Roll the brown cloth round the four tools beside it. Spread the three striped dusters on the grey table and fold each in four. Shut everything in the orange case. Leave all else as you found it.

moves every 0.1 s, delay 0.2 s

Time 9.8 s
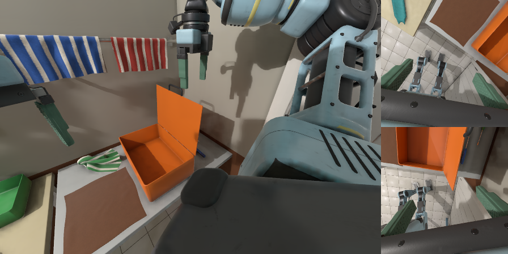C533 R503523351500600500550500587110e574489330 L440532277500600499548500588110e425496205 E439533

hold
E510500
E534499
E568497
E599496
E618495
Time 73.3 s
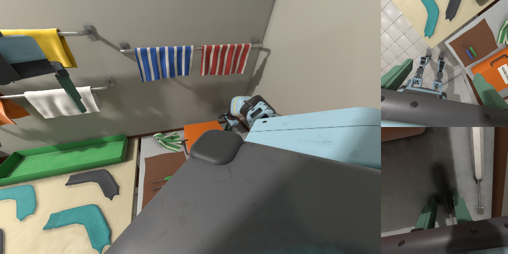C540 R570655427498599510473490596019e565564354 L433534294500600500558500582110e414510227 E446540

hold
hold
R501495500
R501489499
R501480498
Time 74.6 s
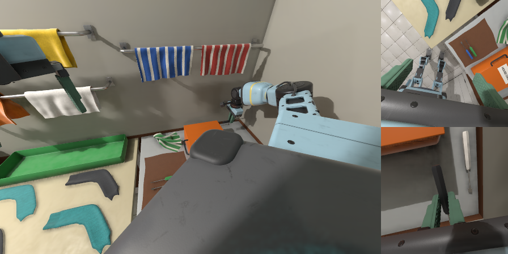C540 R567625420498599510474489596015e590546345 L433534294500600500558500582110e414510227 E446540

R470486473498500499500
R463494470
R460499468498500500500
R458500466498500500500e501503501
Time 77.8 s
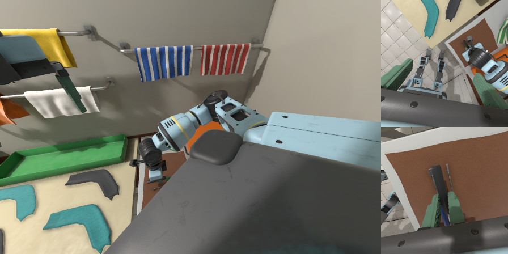C540 R465644324500600500475501597015e528560356 L433534294500600500558500582110e414510227 E446540

R500502501
R501506501
R502510500
R503512500e499502499
R503511501501500500500
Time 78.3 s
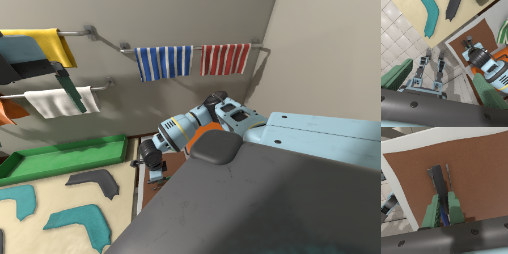C540 R465646325500600500475500597015e528561356 L433534294500600500558500582110e414510227 E446540

R501507501
R501504500
hold
hold
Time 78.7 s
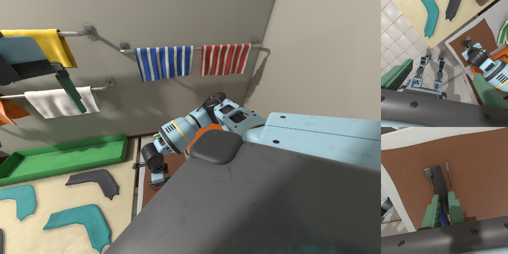C540 R466650325500600500475500597015e527562356 L433534294500600500558500582110e414510227 E446540

hold
R500500500
R500501500
R500502500
R500503500
hold
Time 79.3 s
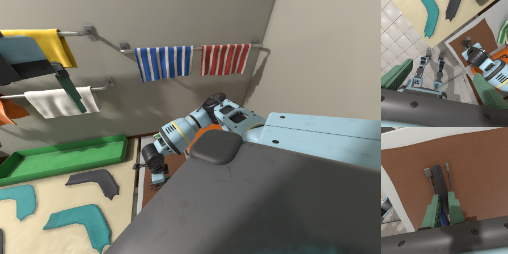C540 R466651325500600500475500597015e527563356 L433534294500600500558500582110e414510227 E446540

R500502500
R500502500
R500503500
hold
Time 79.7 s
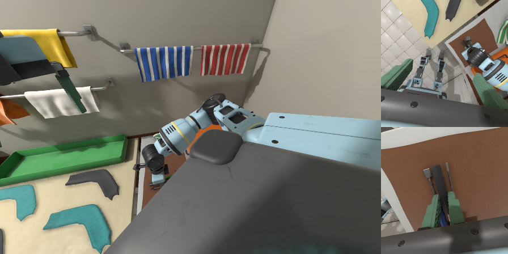C540 R466652325500600500475500597015e527563356 L433534294500600500558500582110e414510227 E446540

hold
hold
R500500500500500500510
R500500500500500500507
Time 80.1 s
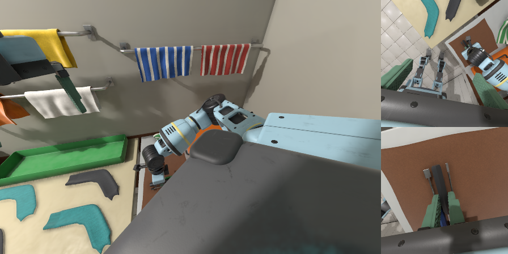C540 R466652325500600500475500597015e527563356 L433534294500600500558500582110e414510227 E446540

hold
hold
hold
hold
R500495500
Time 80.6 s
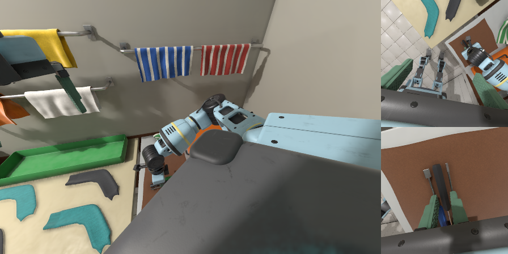C540 R466652325500600500475500597022e527563355 L433534294500600500558500582110e414510227 E446540

R500489500
R500481501
R501476501500501500503
R501474501
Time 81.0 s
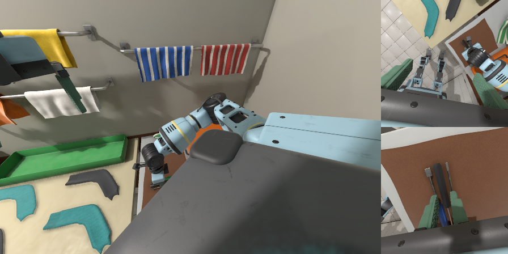C540 R466648325500600500475500597022e528561356 L433534294500600500558500582110e414510227 E446540

R500475501499500500500
R500479500
R500486500
R501493500
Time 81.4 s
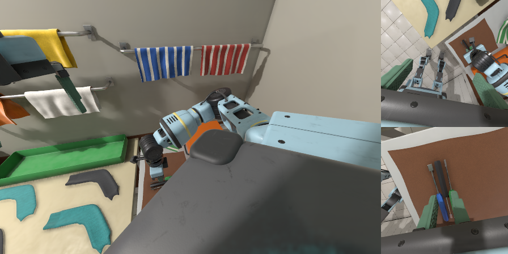C540 R466637325500600500476500597025e531557357 L433534294500600500558500582110e414510227 E446540

hold
hold
hold
R500494502
R501486503e504490502
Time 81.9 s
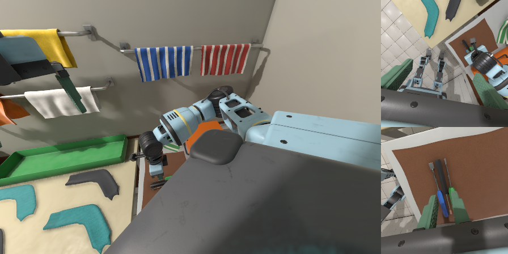C540 R466635325500600500476500597025e531556358 L433534294500600500558500582110e414510227 E446540

R504475506e509485503
R508469510501500500503e515484503
R513470517e523485503
R520476524e530487502
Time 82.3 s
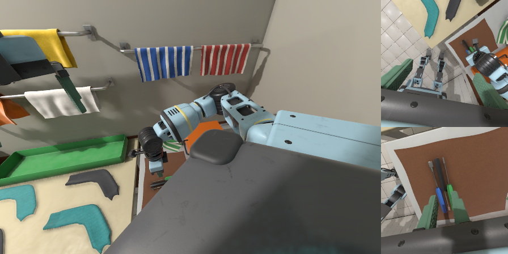C540 R467628327500600500476500597025e535551359 L433534294500600500558500582110e414510227 E446540

R527486531
R532493538
R535496541
R536497541500500499503
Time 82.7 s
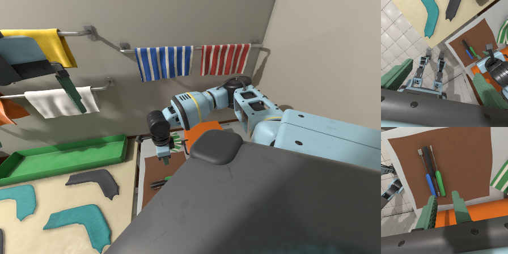C540 R477619339499600501476499597028e551547359 L433534294500600500558500582110e414510227 E446540

R537498541501500499500
R538499540503500500500
R539499539505500501500
R539499539506500501500
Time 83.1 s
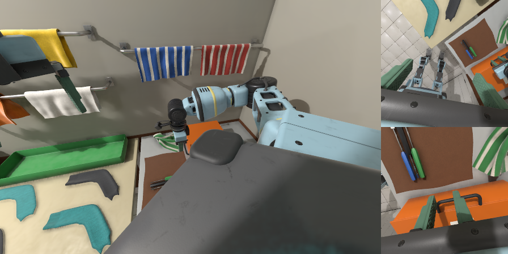C540 R492618356500600502476498597031e569546355 L433534294500600500558500582110e414510227 E446540

R539499539506500501500
R540499539507500501500
R540499539507500502500
R539499538507500502500
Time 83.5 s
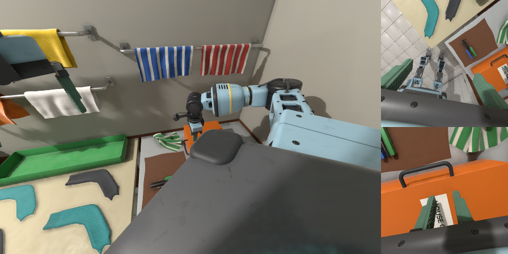C540 R509617373497599510475489596031e584546348 L433534294500600500558500582110e414510227 E446540

R540499539508500501500e523501484
R540499539508500501500e521502485
R540499538507500502500e518502486
R538496539507500502500e515500488
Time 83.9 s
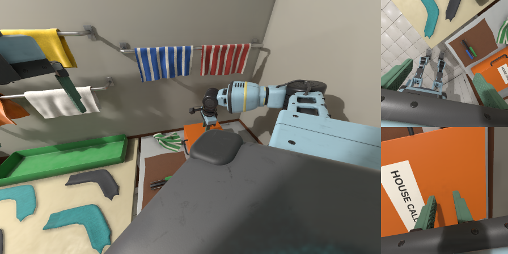C540 R527616390495598521476478595031e595545341 L434534294500600500558500582110e414510227 E446540

R540500538507500501500
R538500537507500502500
R537501536507500502500
R535502536506500502500
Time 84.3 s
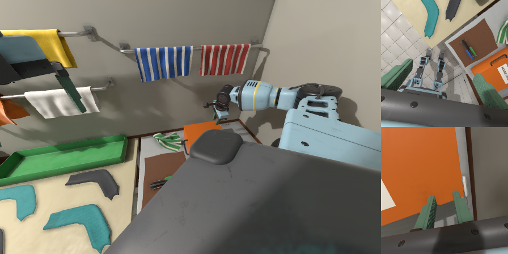C540 R542617407492595531476468592031e599546337 L433534294500600500558500582110e414510227 E446540

R528508531505500501500
R520515526
R511522521502500500500
R506527517
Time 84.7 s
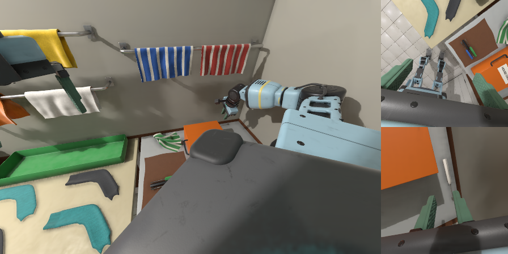C540 R556619422490592539477460589031e598546338 L433534294500600500558500582110e414510227 E446540

R504528515
R503525514
R502519510
R502512506
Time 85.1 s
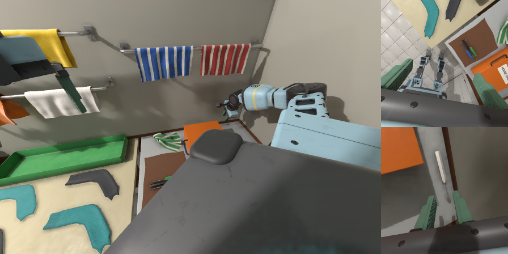C540 R560630429490591540478459588031e590547344 L433534294500600500558500582110e414510227 E446540

R501505503
hold
hold
hold
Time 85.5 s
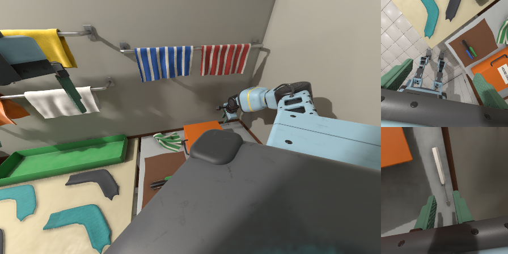C540 R560635432490591540478459588031e587548346 L433534294500600500558500582110e414510227 E446540

R499506502499500500500
R497512504499500500497
R493518507498500500500
R491521508498501500500
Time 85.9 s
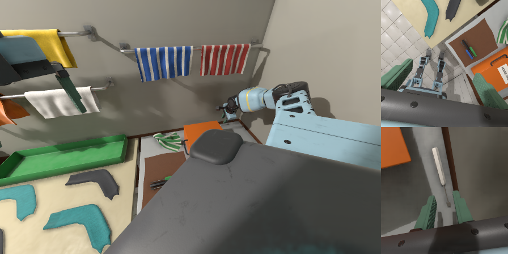C540 R560637433490592539478460589028e584548348 L433534294500600500558500582110e414510227 E446540

R492521506
R494518504499500500500
R496515503
R496513503e485507505
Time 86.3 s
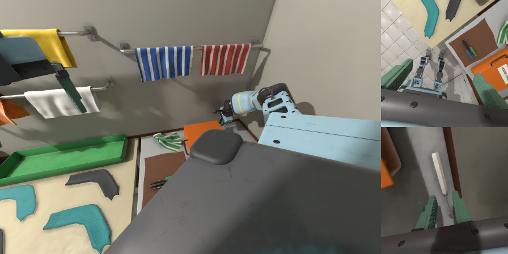C540 R557646435491592537478462590028e575553352 L433534294500600500558500582110e414510227 E446540

R497510502
R497506501
R499504500
hold
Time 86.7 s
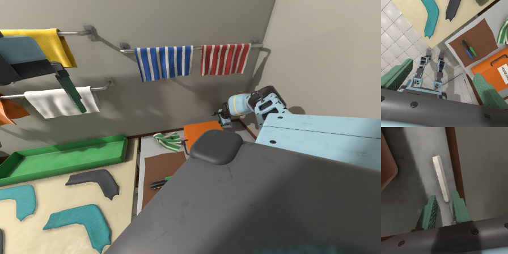C540 R556650436491593537478462590028e570555354 L433534294500600500558500582110e414510227 E446540

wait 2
R500501500
R500502501
R500502501
R499503501
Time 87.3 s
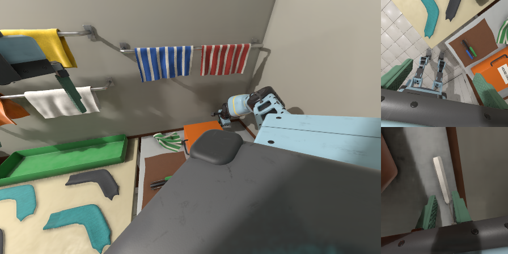C540 R556651436491592537478462590028e569556354 L433534294500600500558500582110e414510227 E446540

R499503501
R499503501
R500503501
R500503501
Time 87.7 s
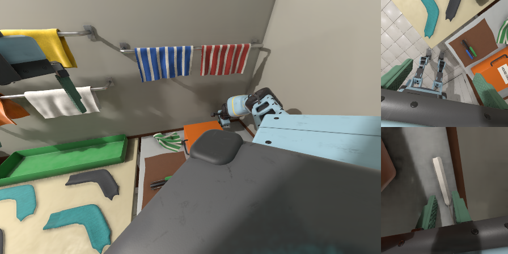C540 R556652437491592537478462590028e568557354 L433534294500600500558500582110e414510227 E446540

R500502501
R500503500
R500503500
R500503500
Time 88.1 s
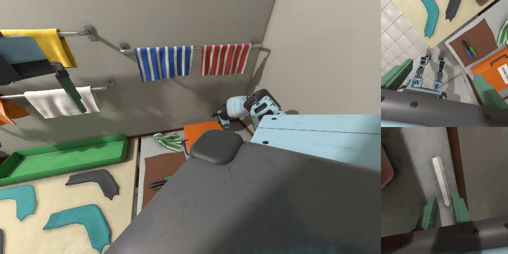C540 R555653437491592537478462590028e567559354 L433534294500600500558500582110e414510227 E446540

R500500500
hold
hold
hold
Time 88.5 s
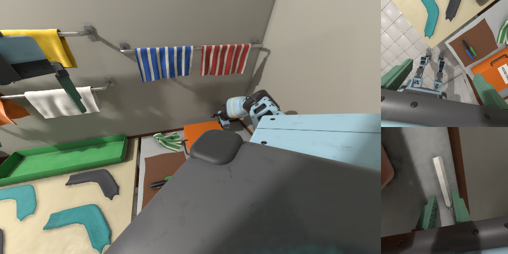C540 R555653437491593537478462590028e567559354 L433534294500600500558500582110e414510227 E446540

hold
hold
R499501501500499500496
R499501501500499500493
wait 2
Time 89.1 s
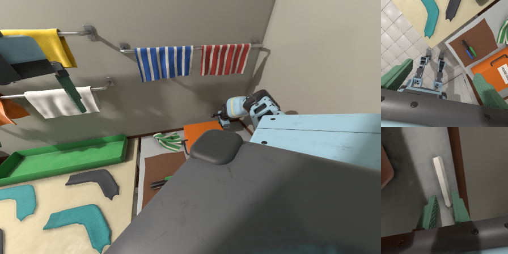C540 R555654438491592537478462590021e566559354 L433534294500600500558500582110e414510227 E446540

R500501500500500500490
hold
hold
hold
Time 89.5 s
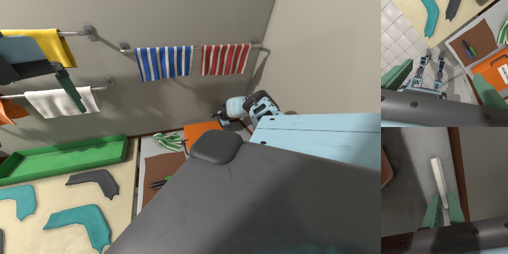C540 R555654438491592537478462590015e566560354 L433534294500600500558500582110e414510227 E446540

R500501501500500499492
R500501501500500499492
R500502500499500500493
hold
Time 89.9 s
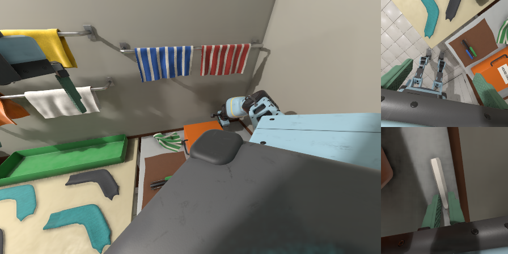C540 R555654438491592537477462590015e566560354 L433534294500600500558500582110e414510227 E446540

hold
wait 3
R501500500
R502498499
R503495499
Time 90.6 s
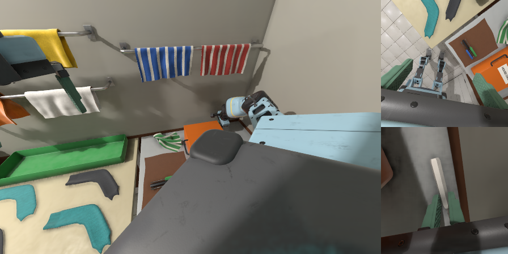C540 R555654438491593536477462590015e566560354 L433534294500600500558500582110e414510227 E446540

R504491499501501500500
R504490498
R504491498
R503494498
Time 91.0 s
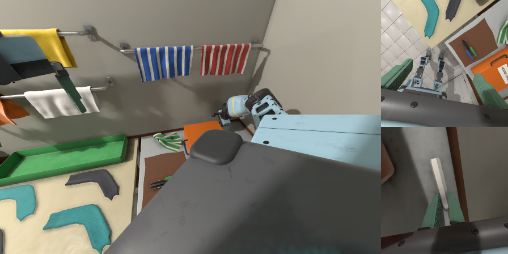C540 R557651437491592537478462590015e570557354 L433534294500600500558500582110e414510227 E446540

R503495499
hold
hold
hold
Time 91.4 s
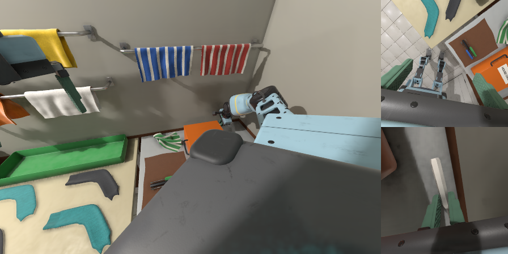C540 R558648436491592537478462590015e572555353 L433534294500600500558500582110e414510227 E446540

R502497499
R505492499
R509486498
R512481497
R513476496
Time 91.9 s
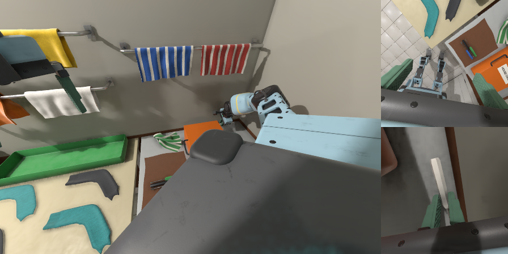C540 R559646436491592537478462590015e575553352 L433534294500600500558500582110e414510227 E446540

R512473495500500499500
R509470493
R506467491
R502465489
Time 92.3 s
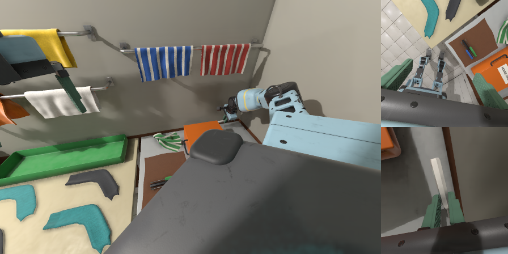C540 R564636434491592537478462590015e585548347 L433534294500600500558500582110e414510227 E446540

R498467487499500500500
R491473483
R483481478498500500500
R474489472497500499500e510501492
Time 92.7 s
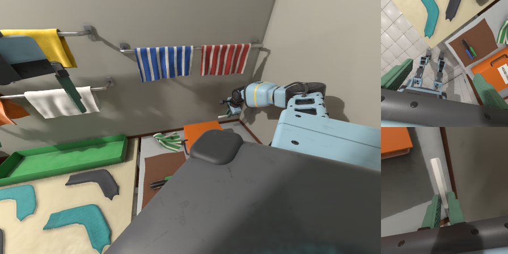C540 R564621429491593537478462590015e595545340 L433534294500600500558500582110e414510227 E446540

R467496468496500499500e505503496
R463500467496500499500
R463501466495500499500
R463501466495500499500
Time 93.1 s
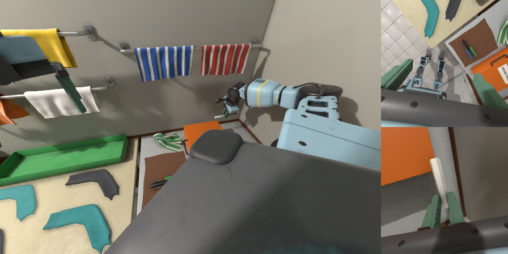C540 R552617416492594533477466591015e598546338 L433534294500600500558500582110e414510227 E446540

R463501466496500499500
R462501466496500499500
R462500466496500499500
R463500466496500499500
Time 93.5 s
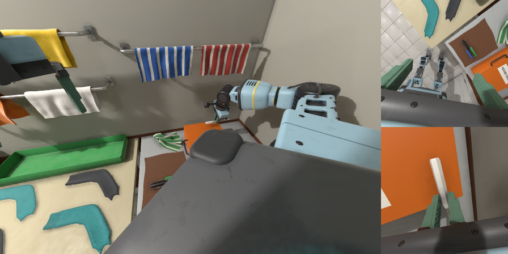C540 R536617401494596527477473593015e596545340 L433534294500600500558500582110e414510227 E446540

R463501466496500499500
R463501466495499500500
R462500466495499500500
R462500466496500499500
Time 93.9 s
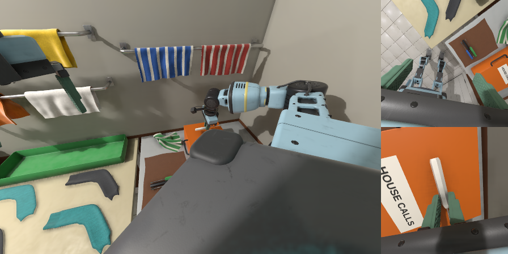C540 R519617386495598521476479595015e589545345 L433534294500600500558500582110e414510227 E446540

R462500465496500499500
R462500465496500499500e468500516
R462501465496500499500e467499515
R463502466496500500500e466499513
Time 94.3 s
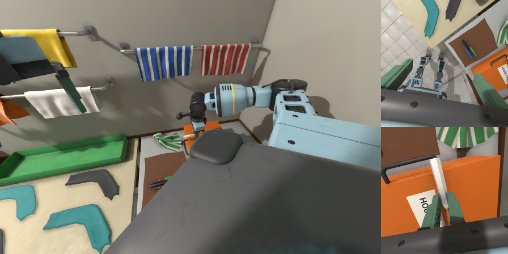C540 R503618371497599514476485596015e577546352 L433534294500600500558500582110e414510227 E446540

R464506464495500500500e462501512
R464508465496500499500
R464510464496499499500
R463510464496499500500
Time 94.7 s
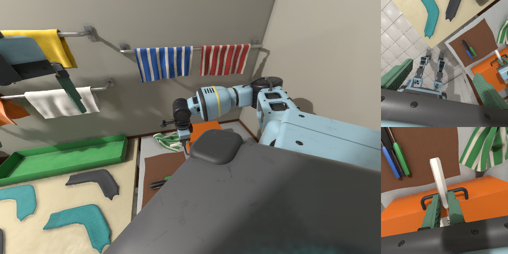C540 R488619356498600508476492597015e560547357 L433534294500600500558500582110e414510227 E446540

R466512465496500500500
R469515468496500500500
R474518473497500500500e464508499
R483525481498500500500e473509498
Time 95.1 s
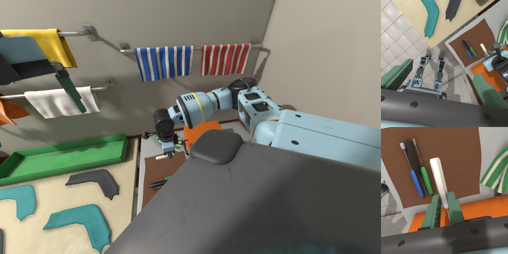C540 R473624340500600502475498597015e542550359 L433534294500600500558500582110e414510227 E446540

R491531489
R497535494
R499533496
R500526498
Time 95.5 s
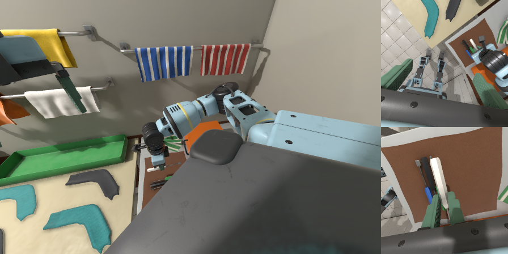C540 R466636333500600500475500597015e533556358 L433534294500600500558500582110e414510227 E446540

R500517499
R500507500
hold
hold
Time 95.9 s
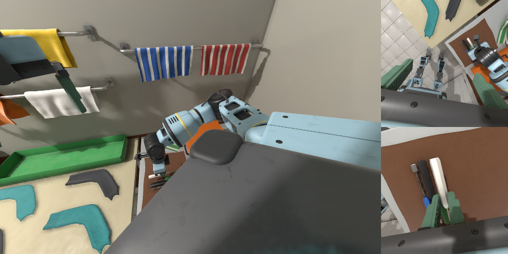C540 R466645332500600500475500597015e532560357 L433534294500600500558500582110e414510227 E446540

R500502500
R500505500
R500508501
R500509501
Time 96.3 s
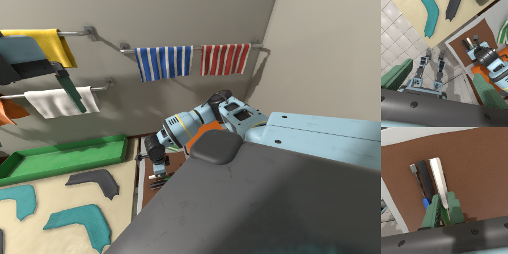C540 R466647332500600500475500597015e532560357 L433534294500600500558500582110e414510227 E446540

R500508501
R500506500
R500503500
hold
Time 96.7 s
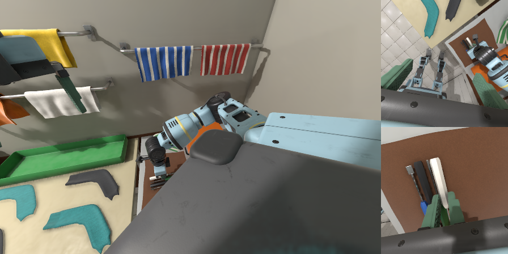C540 R466650333500600500475500597015e531562357 L433534294500600500558500582110e414510227 E446540

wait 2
R500501500
R500502500
R500503500
R500503500
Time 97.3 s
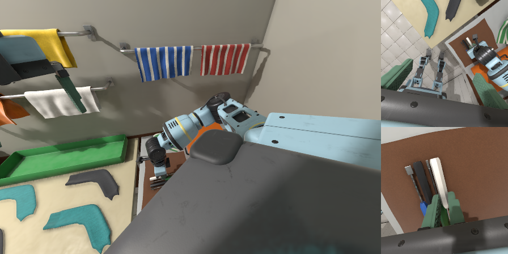C540 R466651333500600500475500597015e531562356 L433534294500600500558500582110e414510227 E446540

R500502500
R500502500
R500502500
R500500500
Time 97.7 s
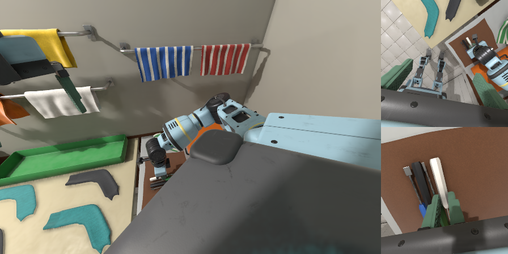C540 R466652333500600500475500597015e531563356 L433534294500600500558500582110e414510227 E446540

hold
hold
hold
hold
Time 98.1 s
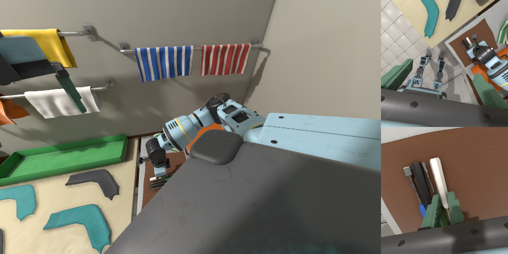C540 R466651333500600500475500597015e531563356 L433534294500600500558500582110e414510227 E446540

hold
R500500500500500500510
R500500500500500500507
hold
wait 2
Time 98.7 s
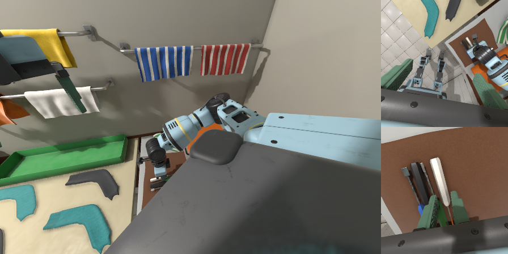C540 R466651333500600500475500597022e531563356 L433534294500600500558500582110e414510227 E446540

hold
R501496500
R501490500
R501482501
R501477502501500500503
